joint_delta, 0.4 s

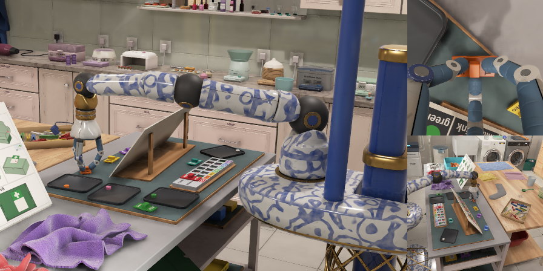R joints -28 77 -57 34 56 82 77, 698 158 34, 2 1 -100, 21 -98 0, 20, tips 0 -18 146, 15 9 147, -15 9 147. Torso joints 483. Base. Camera -315 1576 608, 39 -88 -26, -91 -41 4

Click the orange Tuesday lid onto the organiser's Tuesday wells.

R495482499505492514497493t500503500i496498499m503498500 B500500500
